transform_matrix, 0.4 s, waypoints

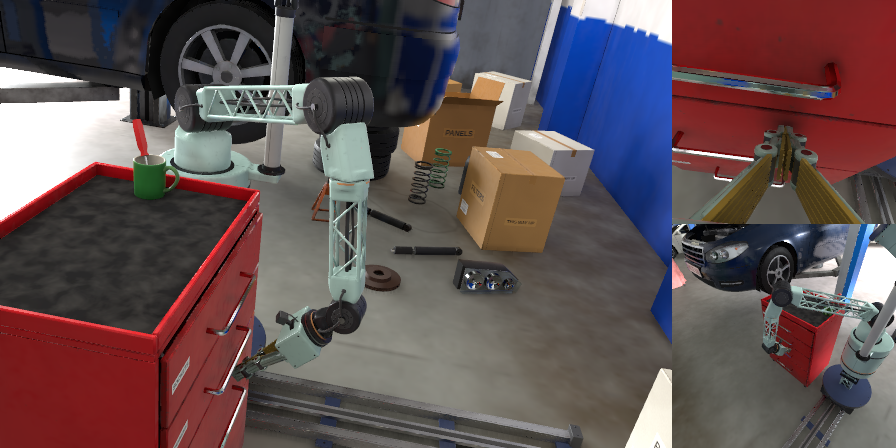R 568 284 186, -2 -71 -70, -100 2 0, 0. Camera 1754 536 1189, -91 -5 -42, -11 99 13
matrix: -0.018 -1.000 -0.016 0.568 -0.701 0.024 -0.713 0.284 0.713 -0.001 -0.701 0.186; gripper: 0.000

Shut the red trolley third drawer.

matrix: -0.018 -1.000 -0.019 0.569 -0.697 0.026 -0.716 0.305 0.717 0.000 -0.697 0.189
